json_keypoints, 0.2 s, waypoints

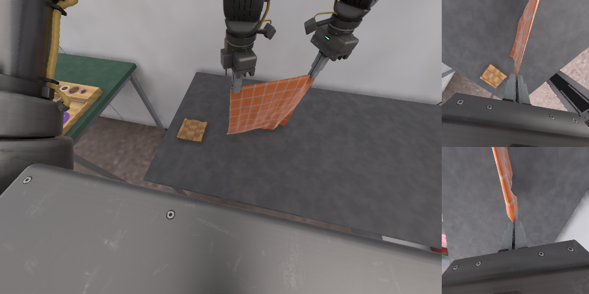R 632 -194 1098, 0 1 -100, 88 47 1, 2. L 503 49 1098, 0 -1 -100, -88 -47 0, 2. Base. Head 12 60. Camera 114 14 1402, 49 10 -87, 21 -98 0
{"right": {"points": [631.2, -195.3, 1218.1, 621.9, -199.6, 1098.0, 641.4, -189.2, 1098.2]}, "left": {"points": [502.6, 49.8, 1217.7, 493.2, 43.6, 1097.7, 512.9, 54.1, 1097.7]}, "base": [0.0, 0.0, 0.000], "head": [0.210, 1.048]}

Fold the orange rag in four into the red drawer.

{"right": {"points": [633.6, -196.8, 1219.2, 625.4, -201.3, 1099.2, 643.0, -191.9, 1099.3]}, "left": {"points": [504.4, 50.0, 1218.2, 495.8, 44.6, 1098.2, 513.5, 54.0, 1098.2]}}
